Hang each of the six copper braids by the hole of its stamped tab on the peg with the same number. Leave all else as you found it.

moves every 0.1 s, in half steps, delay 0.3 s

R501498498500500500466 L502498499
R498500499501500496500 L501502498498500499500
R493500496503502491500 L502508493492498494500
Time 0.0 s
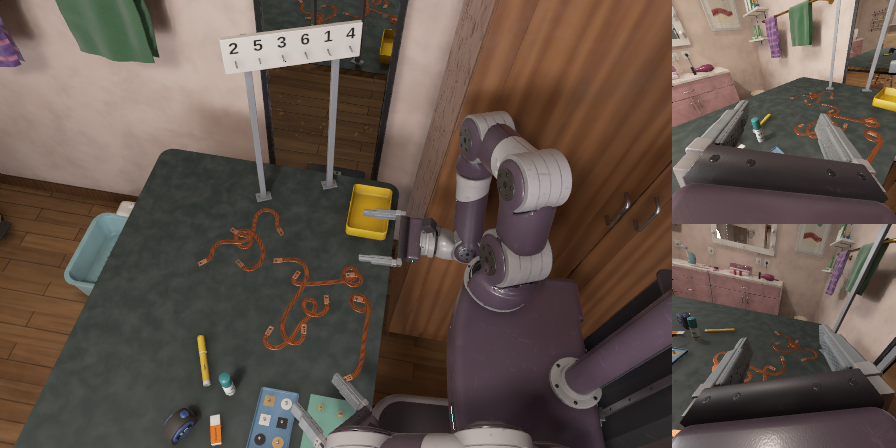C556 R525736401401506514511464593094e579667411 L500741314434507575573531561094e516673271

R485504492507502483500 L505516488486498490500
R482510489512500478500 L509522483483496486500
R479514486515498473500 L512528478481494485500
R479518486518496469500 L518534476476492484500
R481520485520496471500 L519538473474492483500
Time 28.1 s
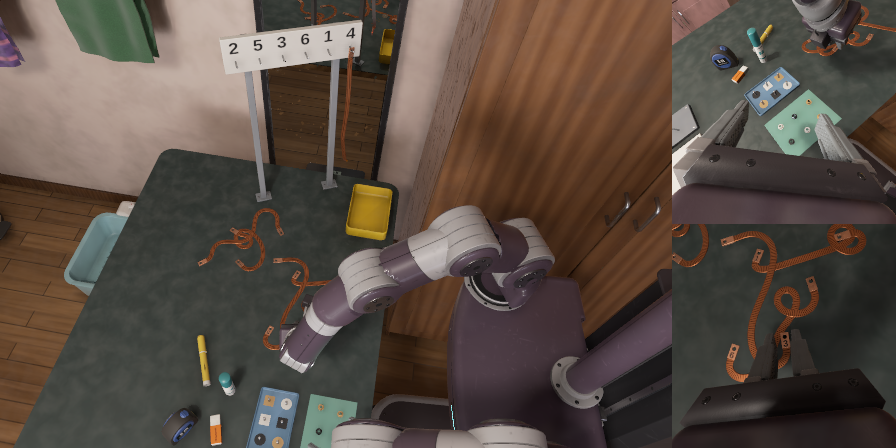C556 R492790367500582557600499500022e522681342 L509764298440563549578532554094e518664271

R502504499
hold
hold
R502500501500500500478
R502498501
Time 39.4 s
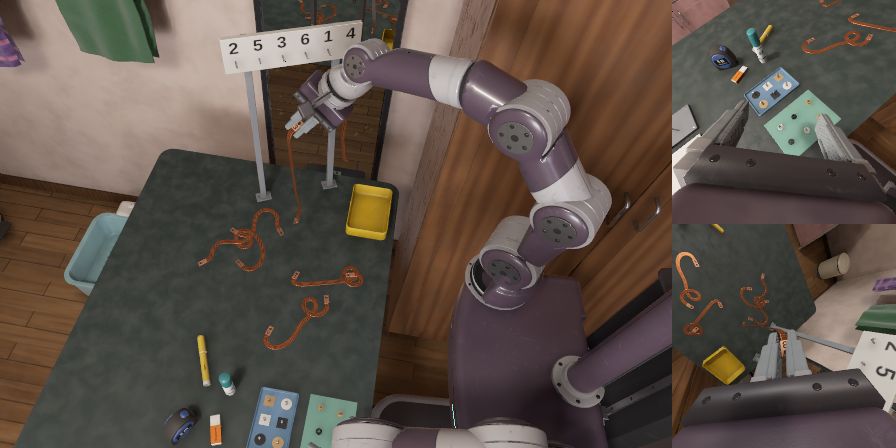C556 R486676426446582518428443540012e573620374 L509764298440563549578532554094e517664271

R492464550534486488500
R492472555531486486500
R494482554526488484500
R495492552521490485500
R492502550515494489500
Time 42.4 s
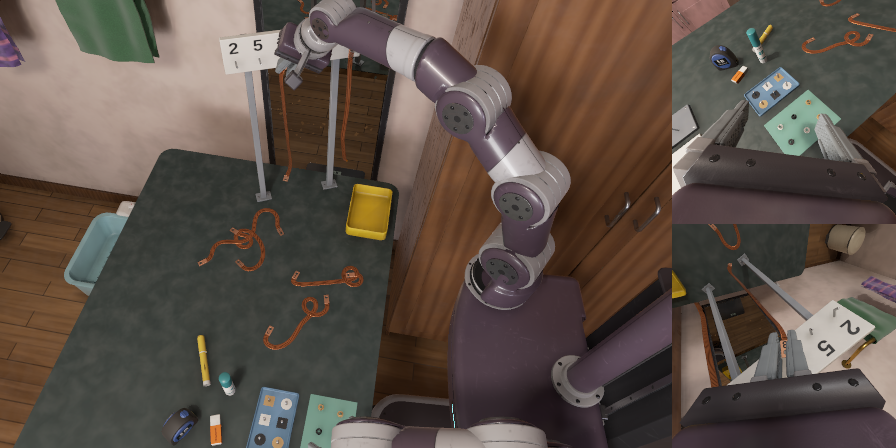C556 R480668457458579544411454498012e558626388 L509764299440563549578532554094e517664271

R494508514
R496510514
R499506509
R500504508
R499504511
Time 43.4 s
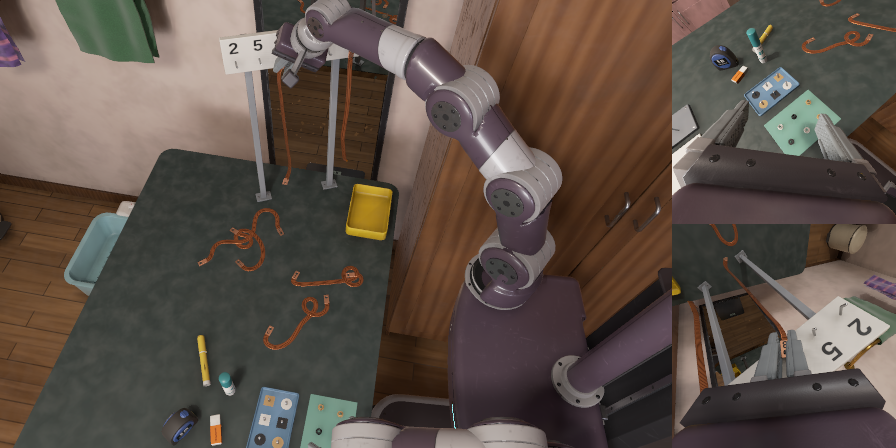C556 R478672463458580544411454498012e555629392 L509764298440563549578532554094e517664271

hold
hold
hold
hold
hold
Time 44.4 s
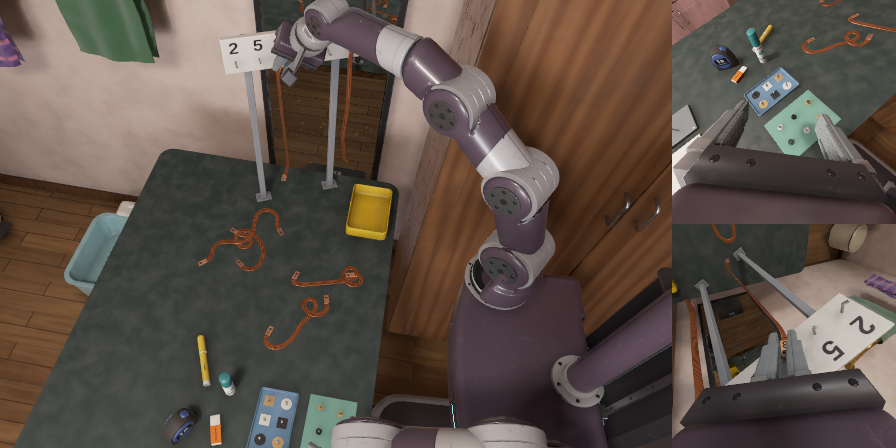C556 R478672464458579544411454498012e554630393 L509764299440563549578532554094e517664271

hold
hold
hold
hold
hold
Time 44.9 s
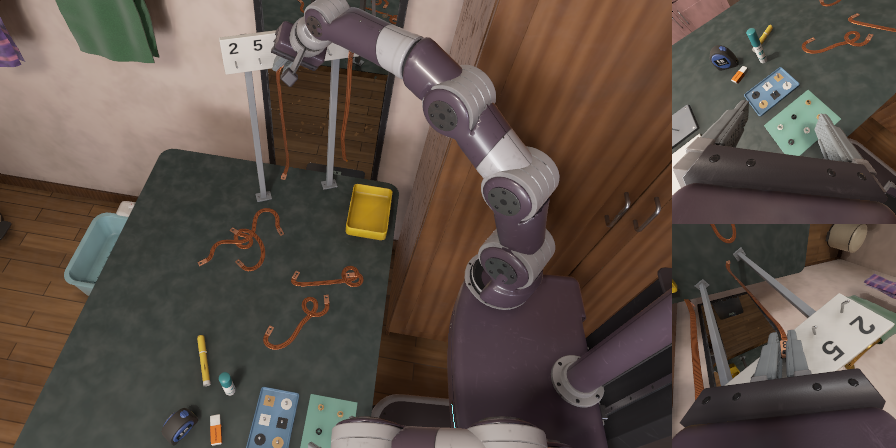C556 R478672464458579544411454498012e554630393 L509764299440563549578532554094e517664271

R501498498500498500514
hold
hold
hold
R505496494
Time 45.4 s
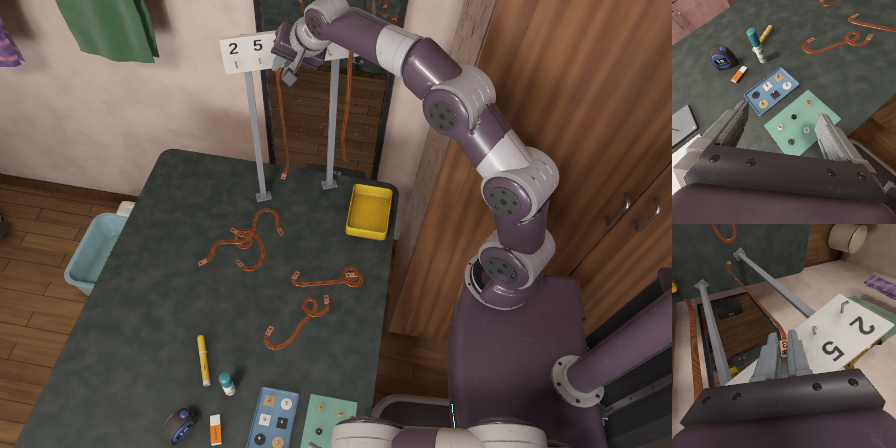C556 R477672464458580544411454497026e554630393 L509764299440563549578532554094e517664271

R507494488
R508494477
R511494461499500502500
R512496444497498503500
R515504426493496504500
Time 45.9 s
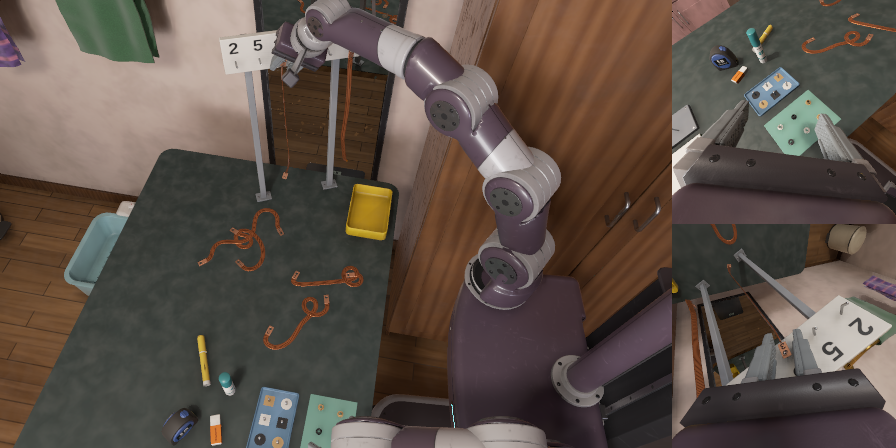C556 R478672463458579544411454497026e554630392 L509764299440563549578532554094e517664271

R518518415487494504520
R517540411480494502500
R514562414475494499500
R505578421470496497500
R497586428467498495500
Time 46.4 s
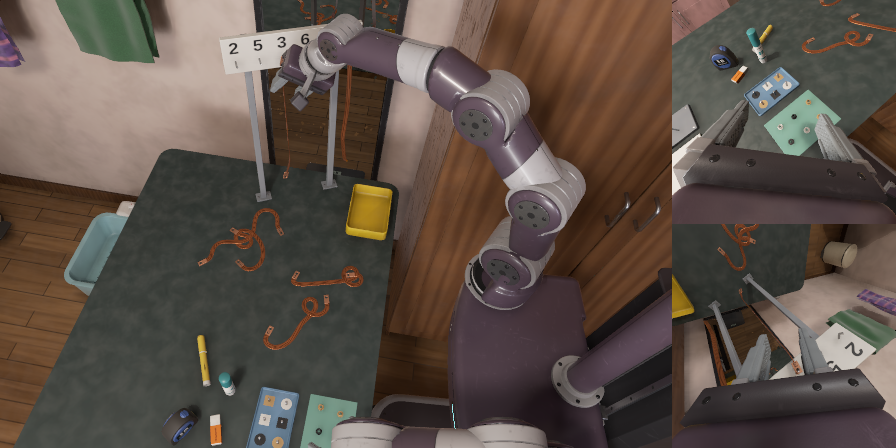C556 R481673447454580538413451497041e562624383 L509764298440563549578532554094e517664271

R493592429466498492500
R492590431468498491500
R491590430470498490500
R491588430470498490500
R493586429470500490500
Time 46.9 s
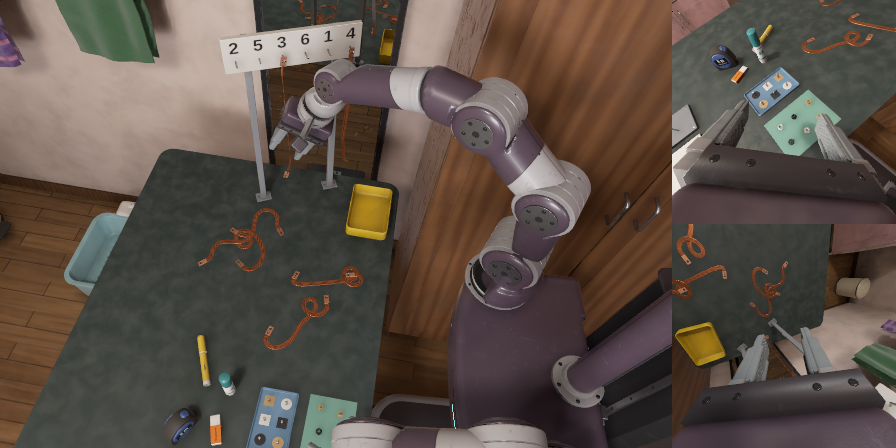C556 R481697425457589512411456509046e562625380 L509764298440563549578532554094e517664271

R493586429470502490500
R495588428470502490500
R495586430472502490500
R495586430472504490500
R497586430472506490500
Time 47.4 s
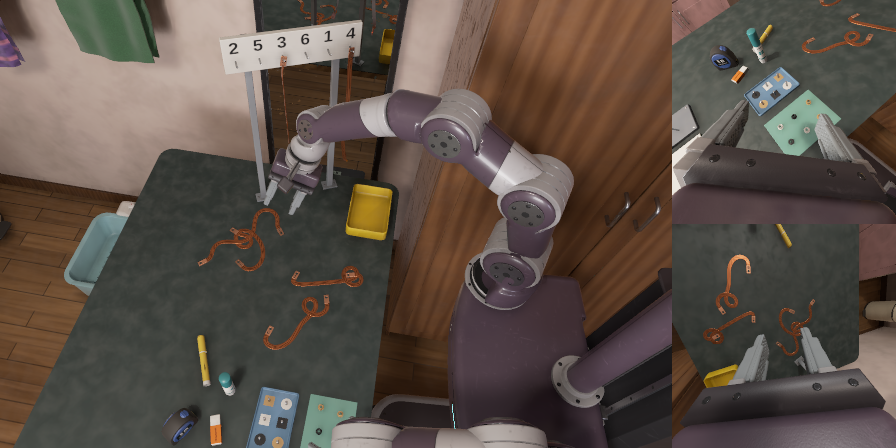C556 R478722406465593487407468520046e552633383 L509764298440563549578532554094e517664271

R497586434474506491500
R495586437477508492500
R496588439477510492500
R495590441477510492500
R492590446479510494500
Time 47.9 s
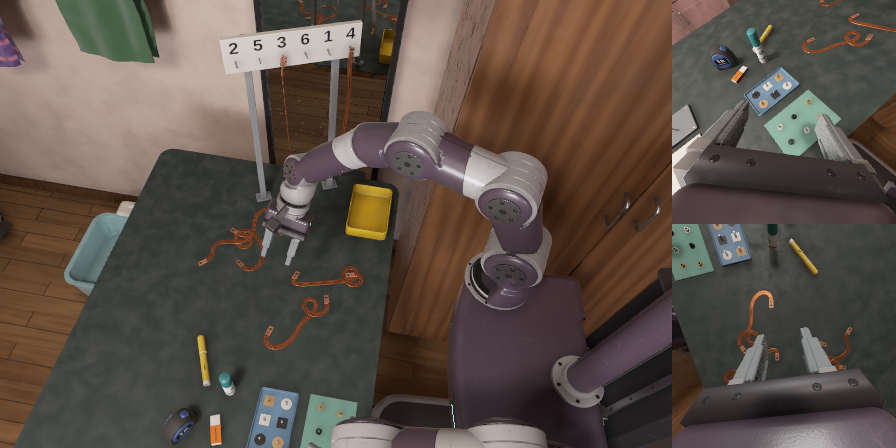C556 R476746387474590465406484530046e540647385 L509764298440563549578532554094e517664271

R491590449480510496500
R490582455483508499500
R491570463486508502500
R494554473489506504500
R495540483490504503500
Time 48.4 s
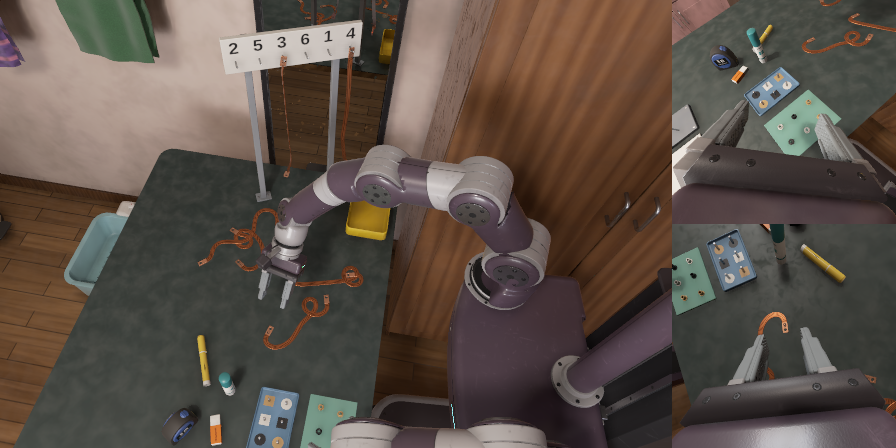C556 R474768373477584451408497539046e530667385 L509764298440563549578532554094e517664271

R497524490e501536498 Le498500501
R498512494
hold
hold
hold
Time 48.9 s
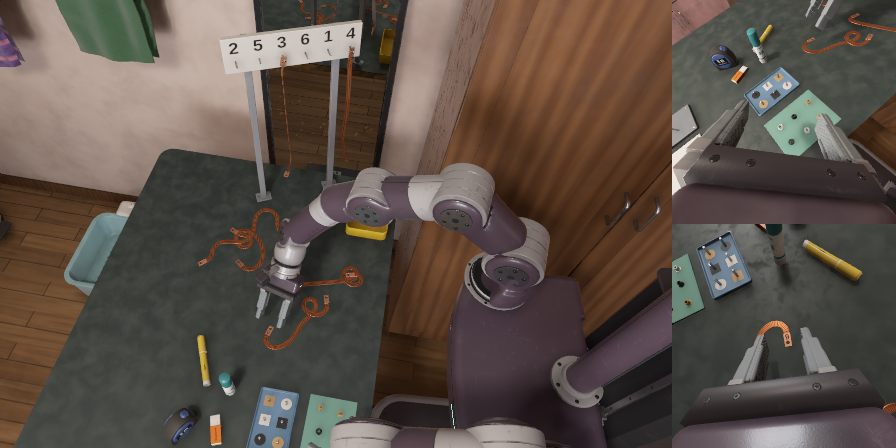C556 R472783367474579445410500543046e527681385 L509764298440563549578532554094e517664271

hold
hold
R501498502
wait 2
R501512498500498500476
R498524494
R496528493
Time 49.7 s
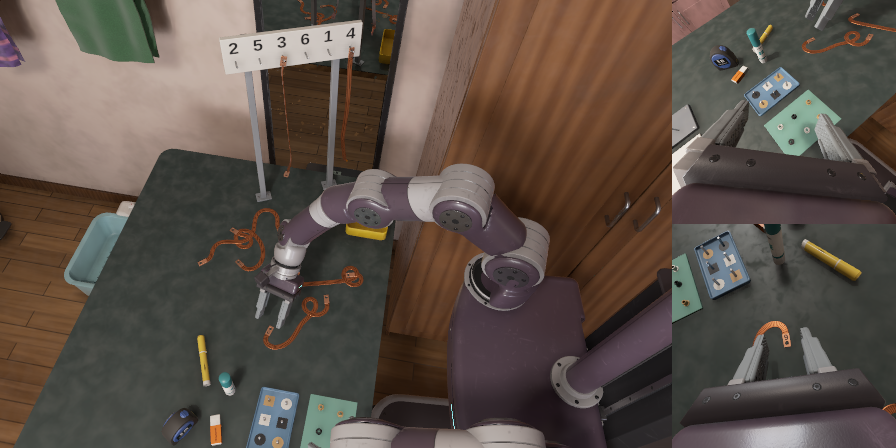C556 R471783367474579445410500543046e527682385 L509764298440563549578532554094e517664271

R494526494
R495524491
R498520488
R500514492
R501510498
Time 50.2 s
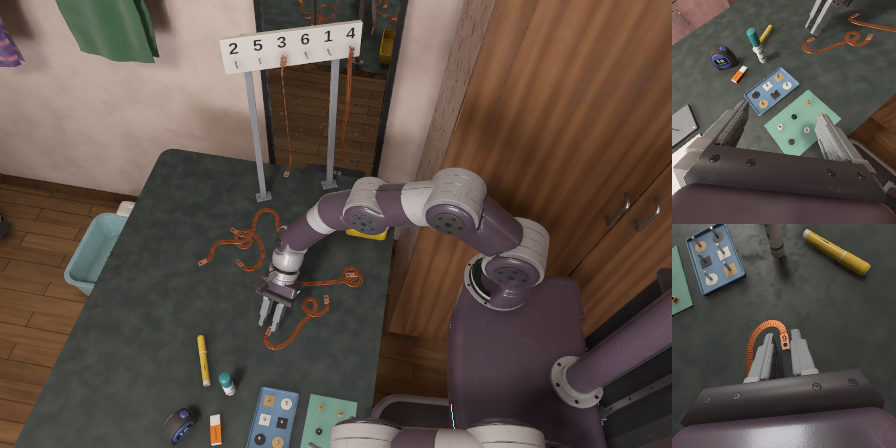C556 R470789366475579444409500542022e525688384 L509764298440563549578532554094e517664271

R502506499
R502504499
hold
hold
R502504499500500500478
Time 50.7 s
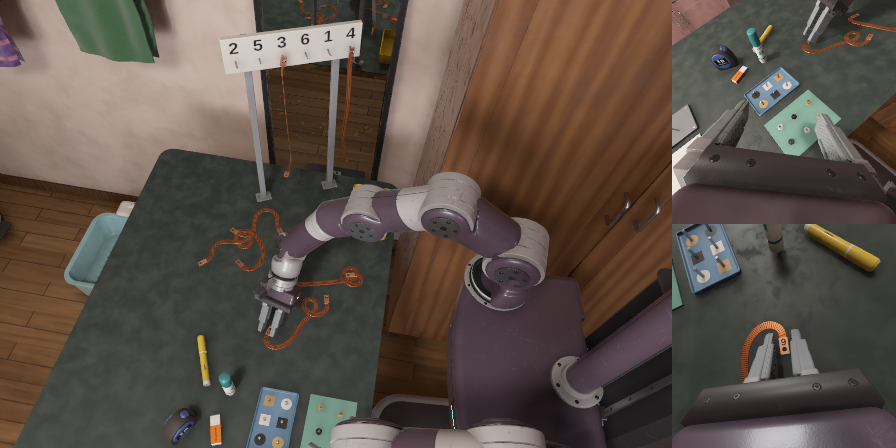C556 R470793364474579444409500542022e525692384 L509764298440563549578532554094e517664271

hold
R504504499
hold
hold
hold
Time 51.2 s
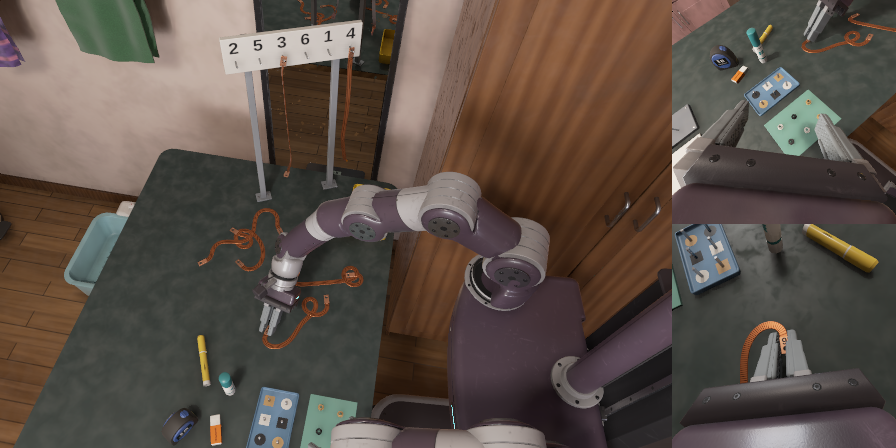C556 R469793364474579444409499542012e525692384 L509764298440563549578532554094e517664271

R504494499
R504480499
R502458499502498499500
R504442499504496499500
R504428501508494498500
R507414502514492498500
R509404508516490499500
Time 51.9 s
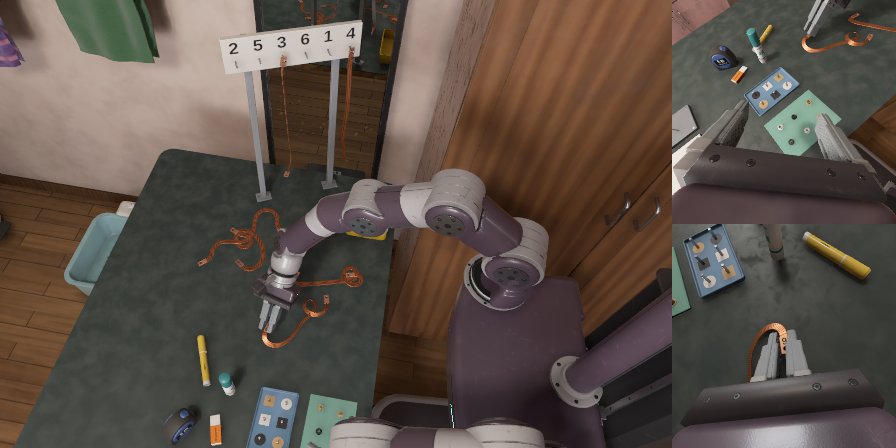C556 R469789365474579445409499542012e525688383 L509764299440563549578532554094e517664271

R510396512517488501500
R512396517518486503500
R511396524516486505500
R513396529516488505500
R514396531516490505500
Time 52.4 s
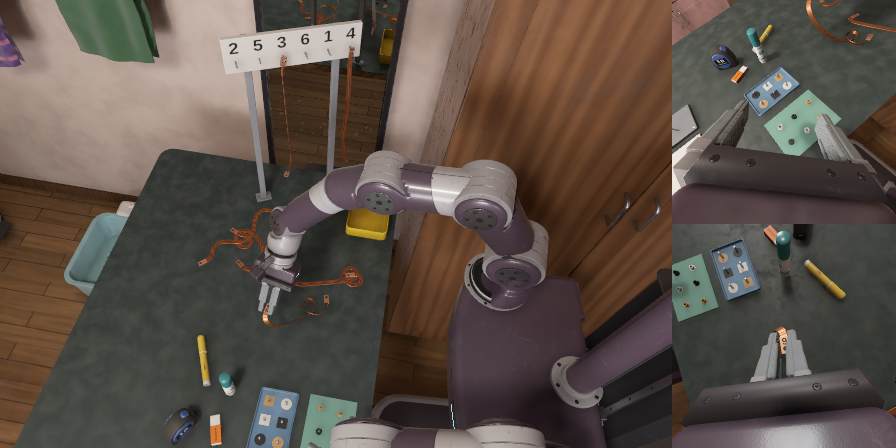C556 R471765366477585453407494535012e529665380 L509764298440563549578532554094e517664271

R515400535517490507500
R516400539517490509500
R518402545517492509500
R519404549519494509500
R522406552520496511500
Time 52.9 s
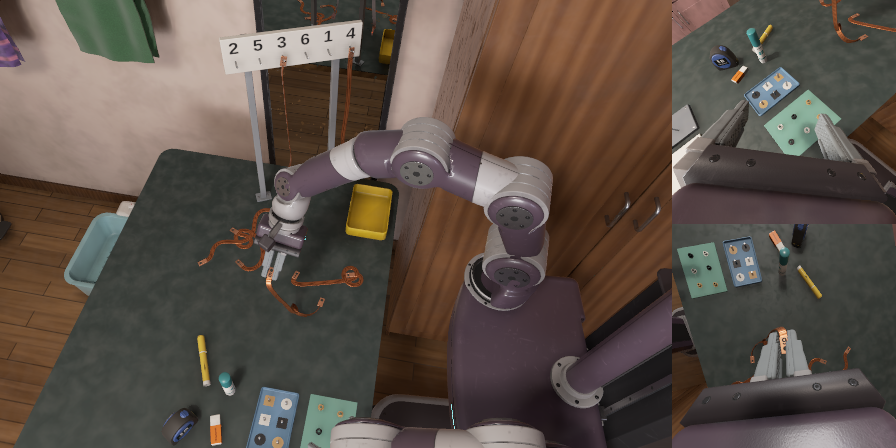C556 R474737374475590465404483524012e541643378 L509764298440563549578532554094e517664271

R521406556521498513500
R522410560522500510500
R524412564524500509500
R525414568524502511500
R526416572526504511500
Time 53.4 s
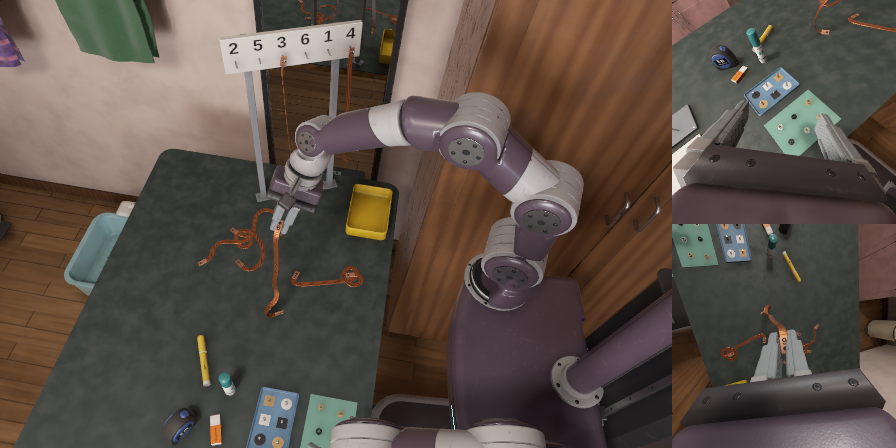C556 R479712388466592480406469515012e556628375 L509764298440563549578532554094e517664271

R525418576526504511500
R523420577526504511500
R523422581528506510500
R524424585530506508500
R524426587529506506500
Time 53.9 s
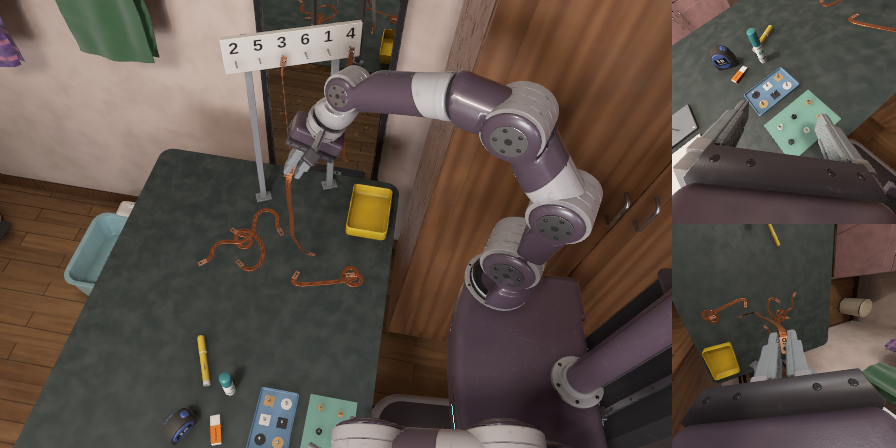C556 R486689407456590501410456508012e570620373 L509764298440563549578532554094e517664271

R524432591528508504500
R522438598528508502500
R518448599525506499500
R510466595520504496500
R505482586515504493500
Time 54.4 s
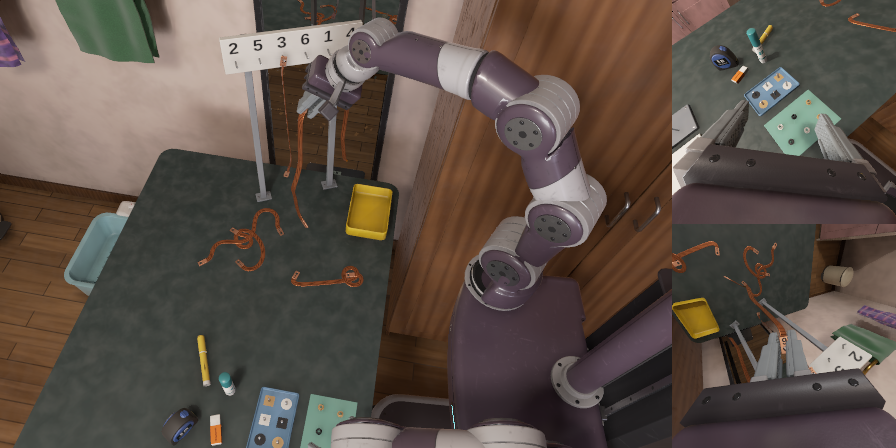C556 R492668432451583528414449500012e575618373 L509764298440563549578532554094e517664271

R501496571509504495500
R498508555505504496500
R495512539
R496514528
R498510520
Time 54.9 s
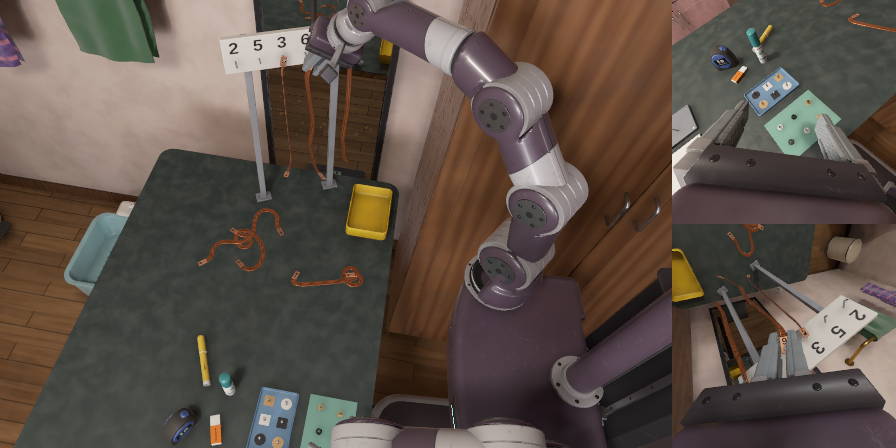C556 R494663455456581540411454497012e569620382 L509764299440563549578532554094e517664271

R499506511
R501502504
Re497476505
hold
R501498498
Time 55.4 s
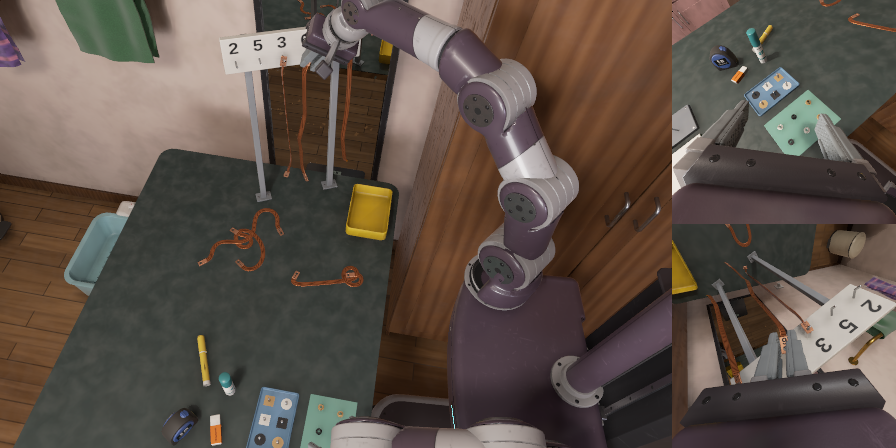C556 R492667461457581541411454497012e565622387 L509764299440563549578532554094e517664271

hold
hold
hold
hold
hold
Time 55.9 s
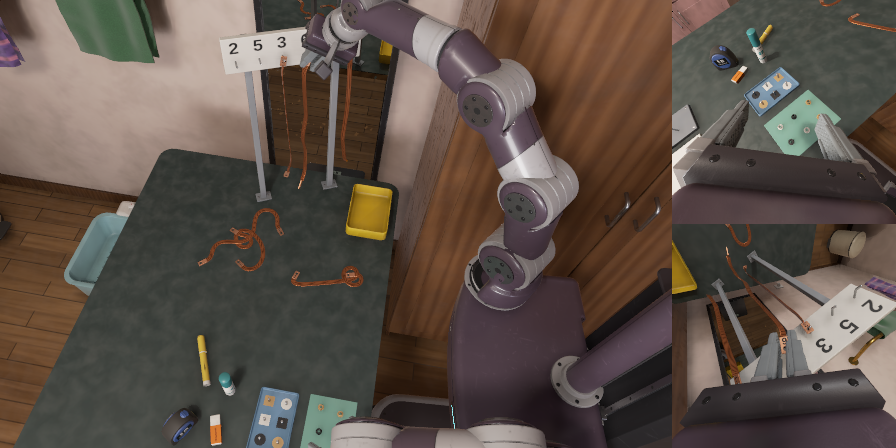C556 R492667461457581541411454497012e565623388 L509764299440563549578532554094e517664271

hold
hold
hold
hold
hold
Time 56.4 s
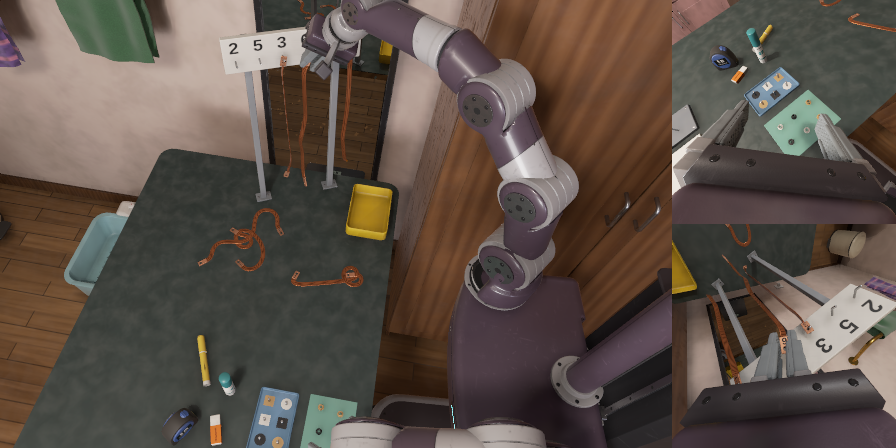C556 R492667461457581541411454497012e565623388 L509764299440563549578532554094e517664271

hold
hold
hold
R502504506
R501510510
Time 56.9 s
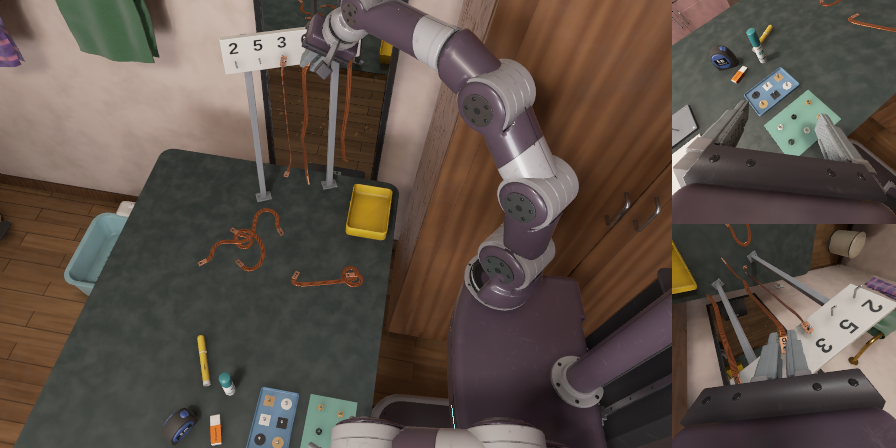C556 R492667461457581541411454497012e565623388 L509764299440563549578532554094e517664271

R499508511
R499506509
R500506508
R501504510
R499504511
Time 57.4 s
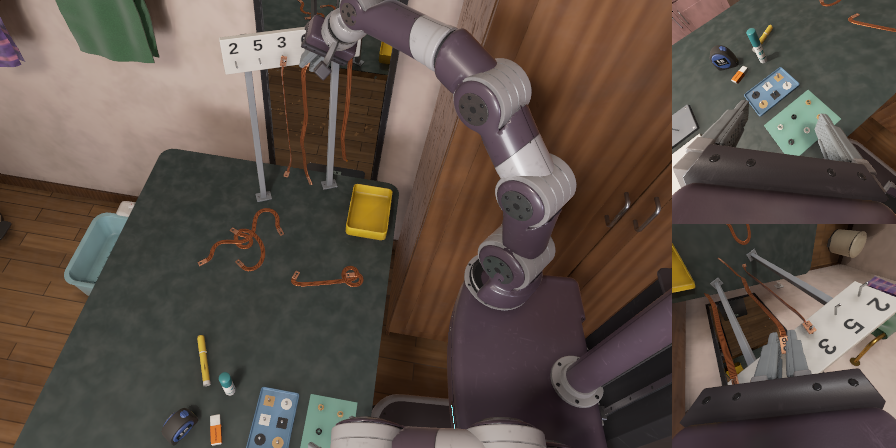C556 R492669464457581541411454497012e564624389 L509764299440563549578532554094e517664271

R499504509
R499502509
R500500506
hold
hold
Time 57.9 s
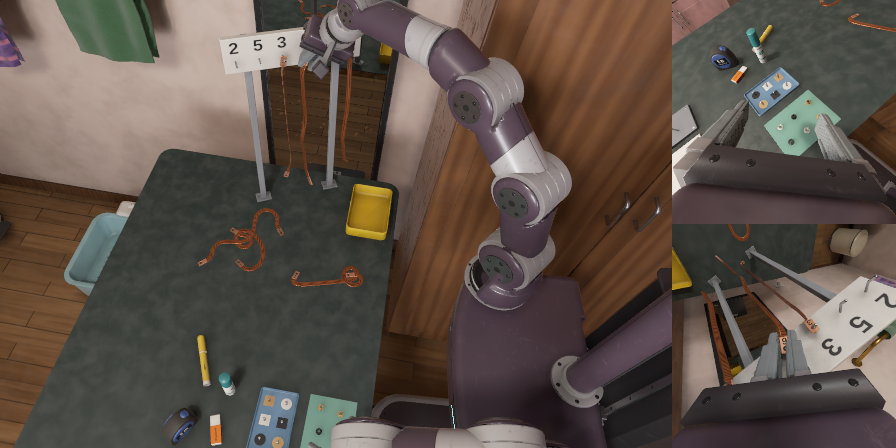C556 R491671467457581541411454497012e562625392 L509764299440563549578532554094e517664271

hold
hold
hold
hold
hold
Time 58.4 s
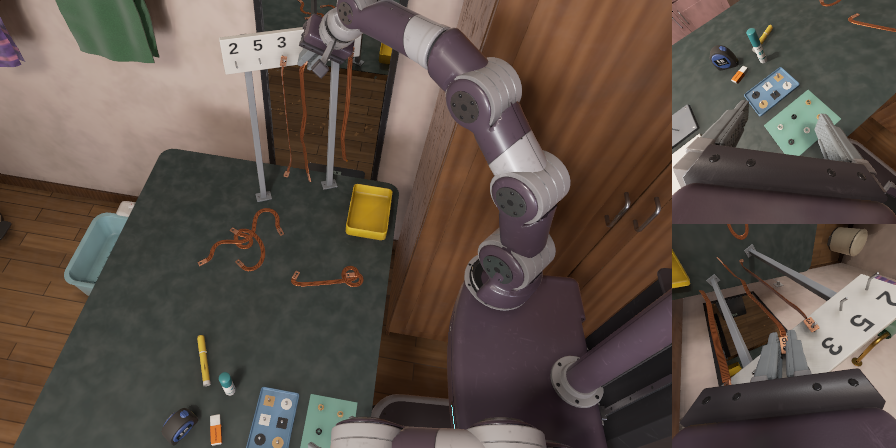C556 R491671468457580541411454497012e562626393 L509764298440563549578532554094e517664271

hold
hold
hold
hold
hold
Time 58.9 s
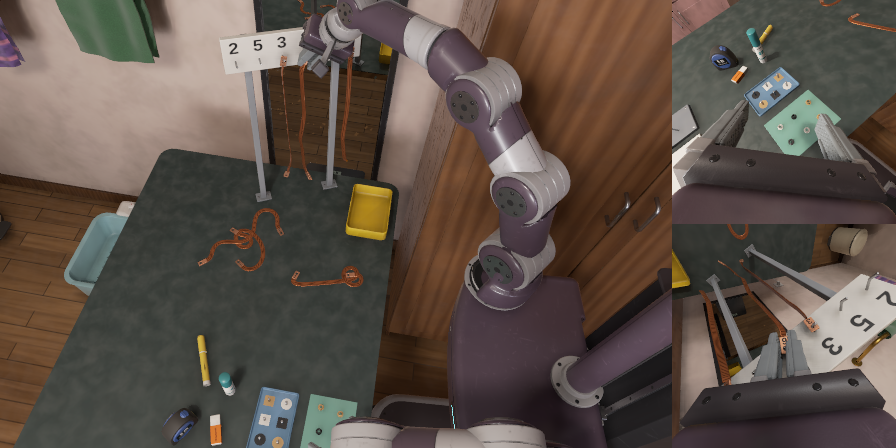C556 R491671468457580541411454497012e562626393 L509764299440563549578532554094e517664271

hold
hold
hold
hold
hold
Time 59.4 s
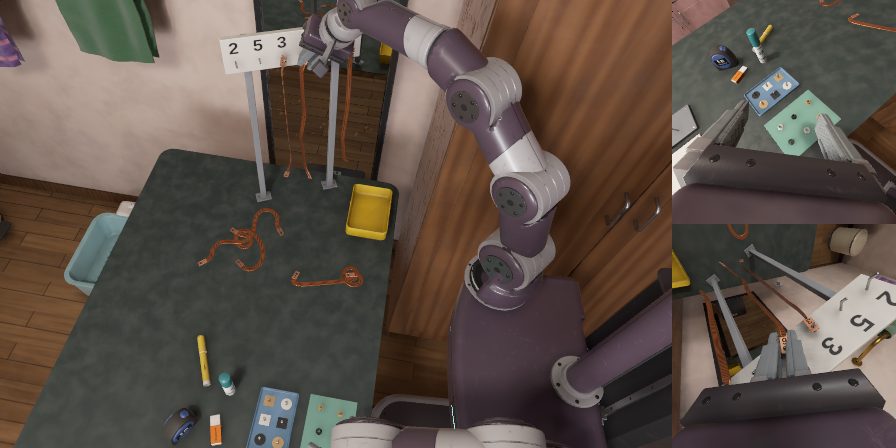C556 R491671468457580541411454497012e562626393 L509764299440563549578532554094e517664271

hold
hold
R502498499500500500514
hold
hold
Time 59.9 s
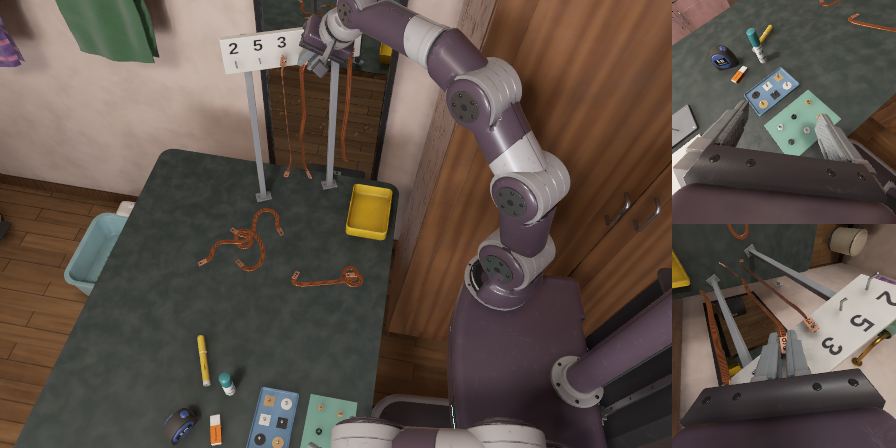C556 R491671468457580541411454497012e562626393 L509764299440563549578532554094e517664271

hold
R504496493
R507494483
R510492470
R512492457498498501500
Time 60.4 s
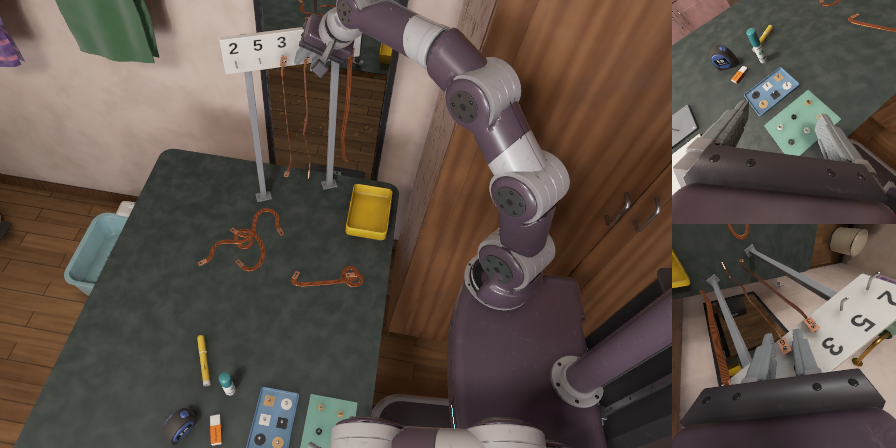C556 R491671468457581541411454497026e562626393 L509764299440563549578532554094e517664271

R515498441494498502500
R517508426490498503500
R518530421484500503520
R516558428479500500500
R509582439474500496500
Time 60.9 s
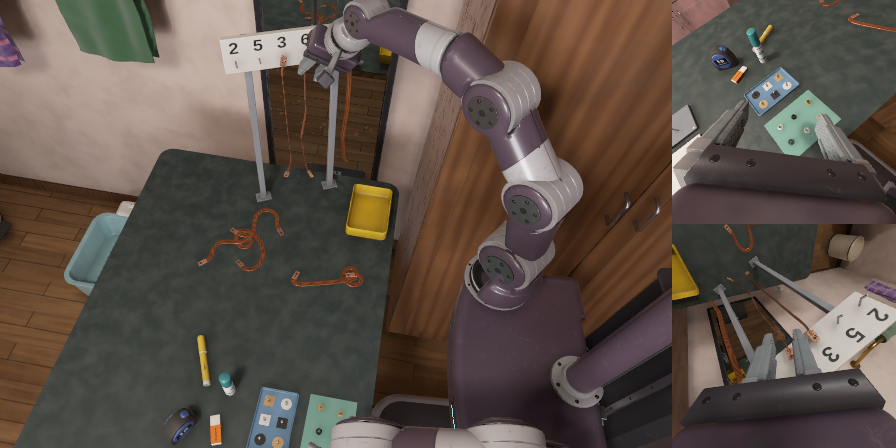C556 R493671457456581539412453498026e566622386 L509764299440563549578532554094e517664271

R500596452470500492500
R496602459470500490500
R494600460471500488500
R493598458471500488500
R493598458472500490500
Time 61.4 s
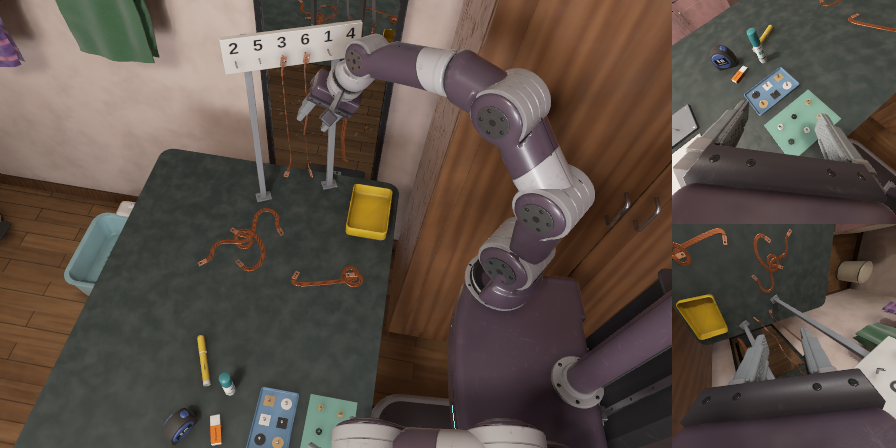C556 R495691440458589520411456508046e568622382 L509764298440563549578532554094e517664271

R495596457474502489500
R495596457474502489500
R495594457474504491500
R497596455476504491500
R497594457476504491500
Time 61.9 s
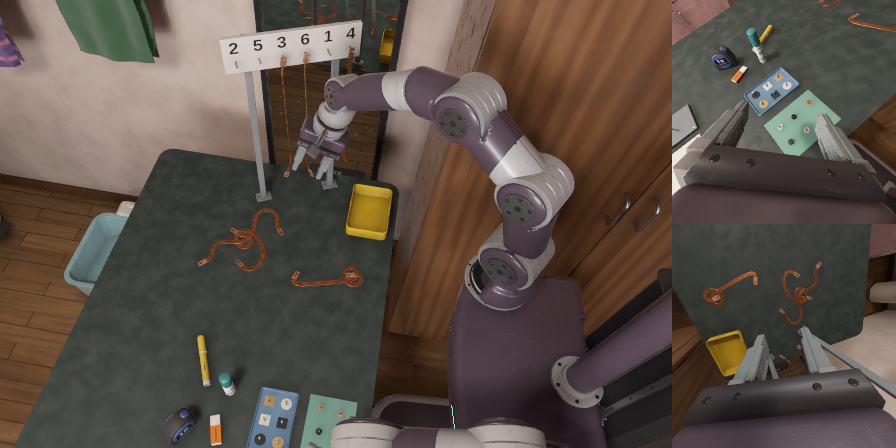C556 R492716431468595498407468518046e558631390 L509764298440563549578532554094e517664271

R498594459477506492500
R497596461479508492500
R497598463481508491500
R494596466481508493500
R492596467482510495500
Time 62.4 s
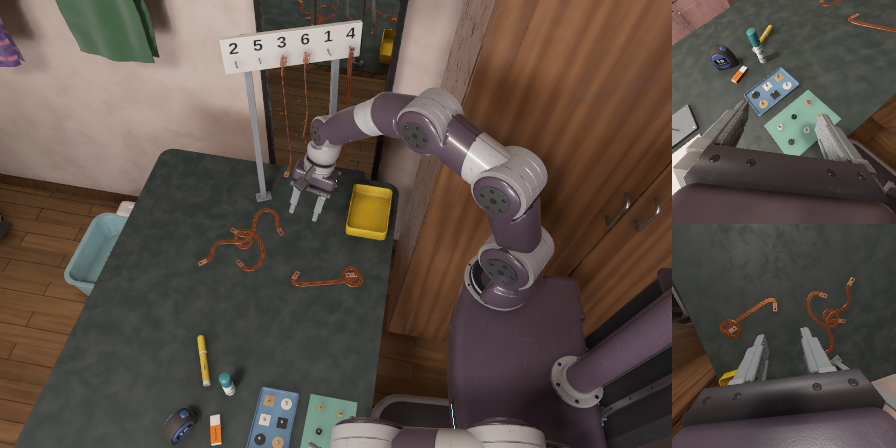C556 R491743419476594477405483527046e546646398 L509764298440563549578532554094e517664271

R493590469482510497500
R492580473485510498500
R492566480487508500500
R492548486492506500500
R493530490494506502500
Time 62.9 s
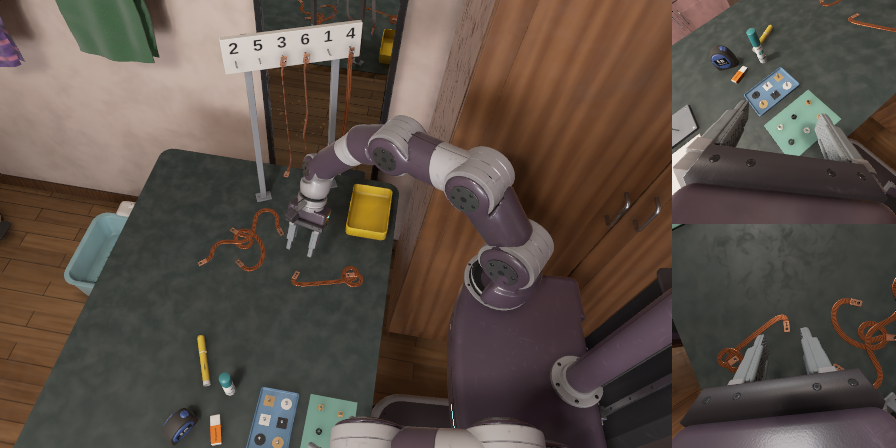C556 R488773409481590460407497538046e537667404 L509764299440563549578532554094e517664271

R496516493
R499506496
hold
R502498499
hold
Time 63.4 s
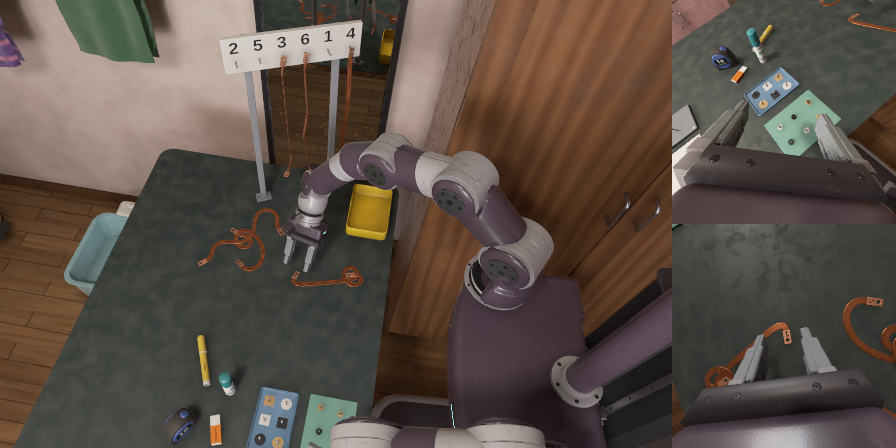C556 R486783406479587455409500542046e534679405 L509764299440563549578532554094e517664271

hold
R499510496500500500476
R498522492
R496528493
R496526493
R495524491
R496520489
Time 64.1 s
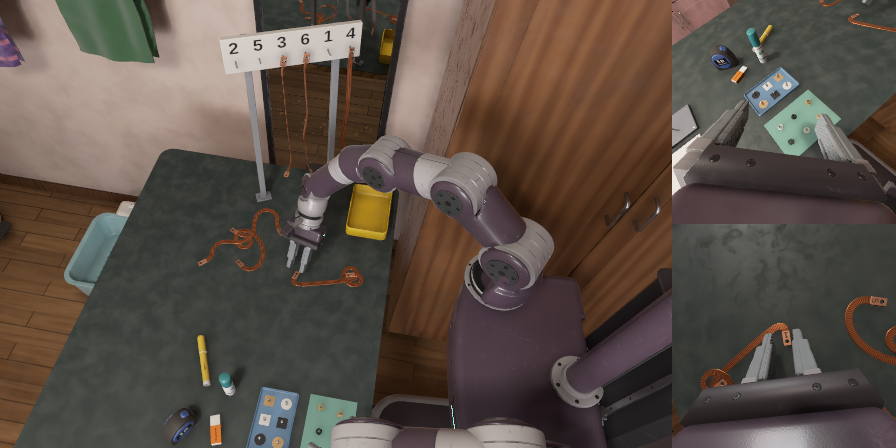C556 R486785406479587455409500542026e533682405 L509764298440563549578532554094e517664271

R500514492
R501508496
R501506498
R502504499
hold
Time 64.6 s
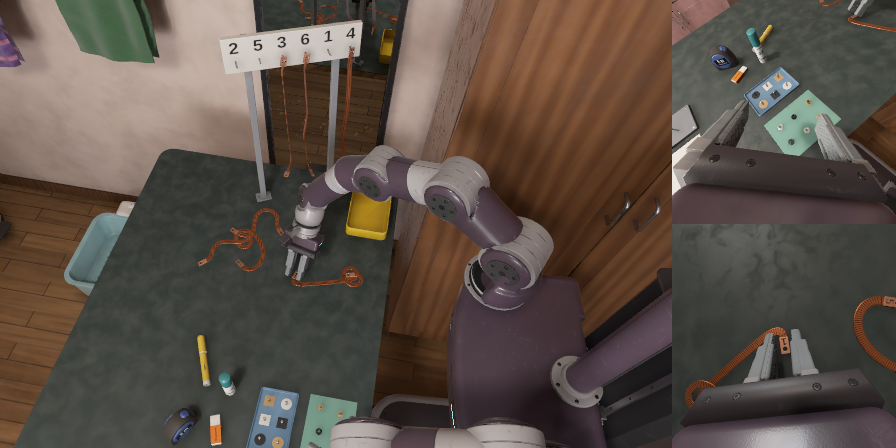C556 R484793404479587455409500542022e532688405 L509764299440563549578532554094e517664271

hold
R502504499500500500478
hold
hold
hold
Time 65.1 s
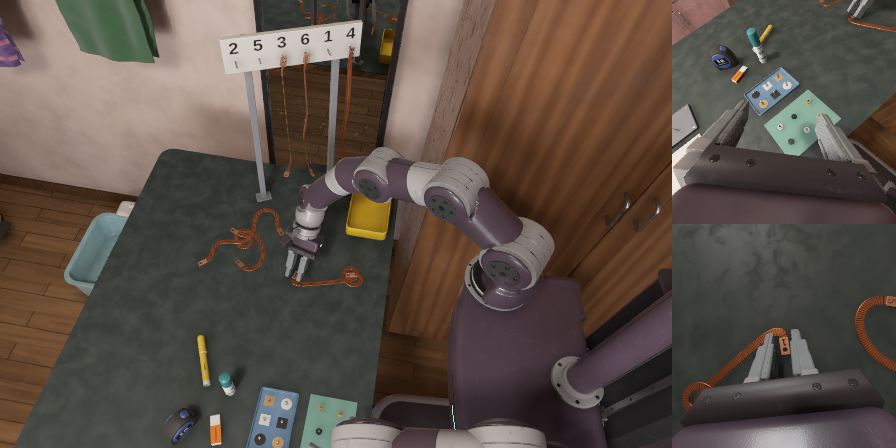C556 R484793403479587455409500542022e532689405 L509764298440563549578532554094e517664271

hold
hold
R503492497
R503480497
R502460499502498499500
R504446499506498498500
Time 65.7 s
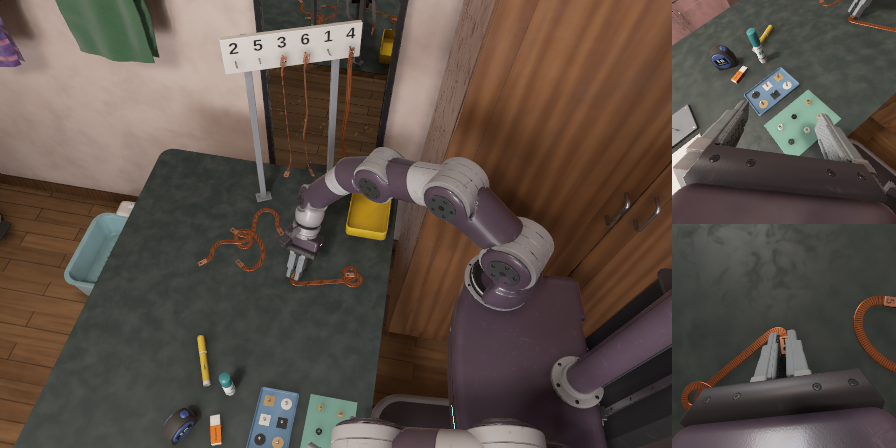C556 R484793404478587455409499542012e532689405 L509764298440563549578532554094e517664271

R503430497510496499500
R505416496514492498500
R508406500518488499500
R509400503520486498500e522412468
R512400505519484500500e529422466
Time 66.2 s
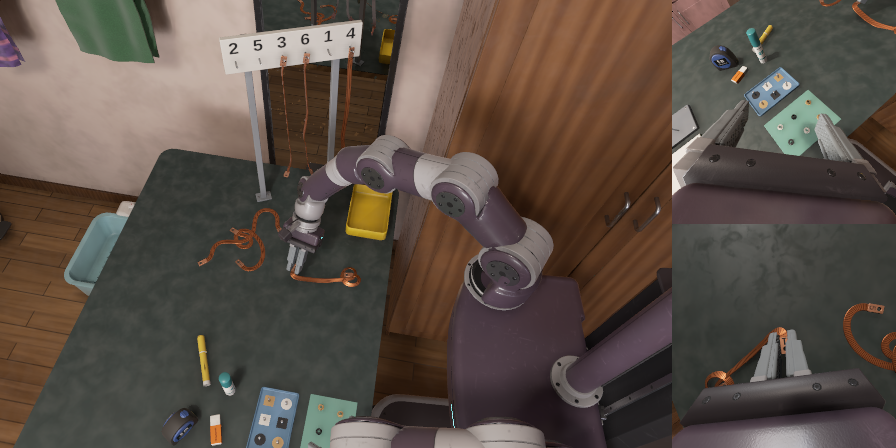C556 R484782404479589459409498541012e532677402 L509764299440563549578532554094e517664271

R511398509518482503500e531422470 Le502500499
R512398513518482503500
R512396517518484503500
R512398519520486504500
R515400521520488504500
